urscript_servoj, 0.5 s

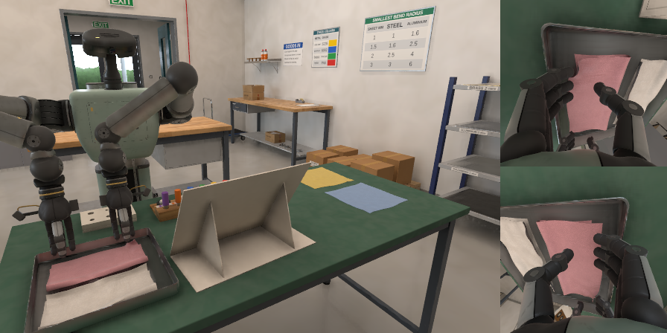R joints 114 43 -124 126 -61 -11 -18, 490 -201 59, 27 3 -96, -96 -10 -27, 31, tips 0 -25 145, 23 24 147, 0 23 147, -23 24 147. L joints 116 -3 -121 109 -59 0 24, 470 -35 55, 27 3 -96, 96 8 27, 31, tips 0 25 145, 23 -24 147, 0 -23 146, -23 -23 147. Torso joints 684. Base. Camera 1399 -41 537, -87 40 -30, 42 91 0
servoj([1.9889, 0.7560, -2.1664, 2.1936, -1.0699, -0.1878, -0.3152]) # right
rq_move(193) # right
set_thumb([0.000, -0.025, 0.145]) # right
set_index([0.023, 0.024, 0.147]) # right
set_middle([0.000, 0.023, 0.147]) # right
set_ring([-0.023, 0.024, 0.147]) # right
servoj([2.0197, -0.0482, -2.1037, 1.9069, -1.0293, 0.0039, 0.4206]) # left
rq_move(192) # left
set_thumb([0.000, 0.025, 0.145]) # left
set_index([0.023, -0.024, 0.147]) # left
set_middle([0.000, -0.023, 0.146]) # left
set_ring([-0.023, -0.023, 0.147]) # left
set_torso([0.684])
set_base([0.000, 0.000, 0.0000])

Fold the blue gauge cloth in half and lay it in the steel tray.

servoj([2.0536, 0.7734, -2.1667, 2.2596, -1.0964, -0.1422, -0.2678]) # right
rq_move(188) # right
set_thumb([0.000, -0.027, 0.145]) # right
set_index([0.023, 0.025, 0.147]) # right
set_middle([0.000, 0.025, 0.147]) # right
set_ring([-0.023, 0.025, 0.147]) # right
servoj([2.0555, -0.0371, -2.0558, 1.9598, -1.0579, 0.0385, 0.4630]) # left
rq_move(188) # left
set_thumb([0.000, 0.026, 0.145]) # left
set_index([0.023, -0.025, 0.147]) # left
set_middle([0.000, -0.025, 0.146]) # left
set_ring([-0.023, -0.025, 0.147]) # left
set_base([0.000, 0.000, -0.0001])
